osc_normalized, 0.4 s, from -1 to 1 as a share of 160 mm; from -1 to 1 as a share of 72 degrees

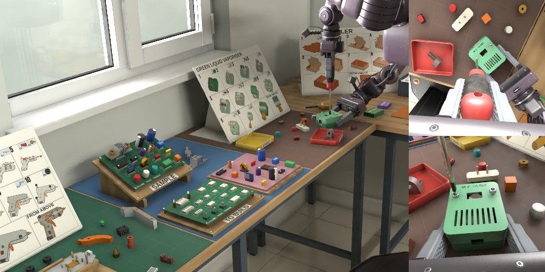R 455 -69 758, 20 87 -45, 97 -23 0, 66. L 442 -32 952, 0 0 -100, 46 -89 0, 31. Base. Camera -827 1508 1478, 75 -56 -36, -62 -78 -6

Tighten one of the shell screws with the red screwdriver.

[0.000, 0.000, 0.000, 0.000, 0.000, 0.000, -0.01, -0.012, 0.006, -0.001, 0.000, -0.004, 0.659, 0.60, 0.000, 0.000, 0.000]
